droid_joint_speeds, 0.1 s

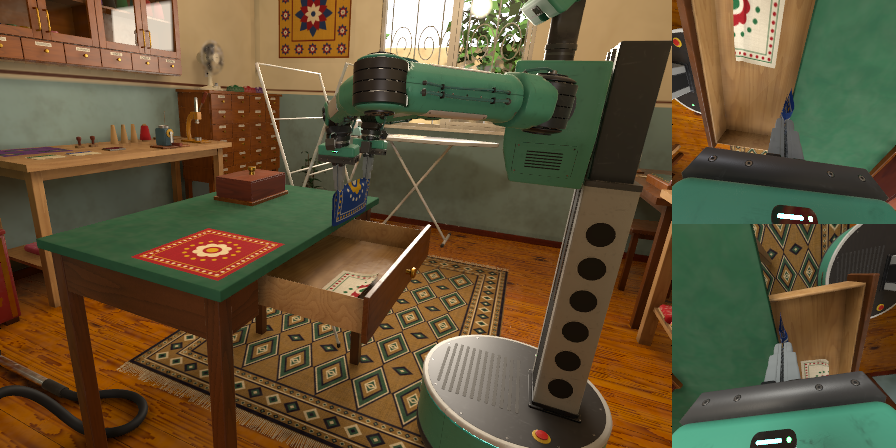R joints 87 22 -94 96 -91 80 -17, 558 -11 908, 0 11 -99, -100 -1 0, 2. L joints 94 47 -103 104 -85 74 -34, 563 210 910, 0 -13 -99, 100 1 0, 2. Torso joints 597. Base. Camera 91 1273 1148, 39 -87 -29, -91 -42 4

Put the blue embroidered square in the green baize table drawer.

[-0.16, -0.02, -0.10, -0.03, -0.17, -0.15, 0.00, 1.00, -0.19, -0.02, -0.07, -0.03, -0.17, -0.17, 0.01, 0.99, 0.000, 0.000, 0.000, 0.00]
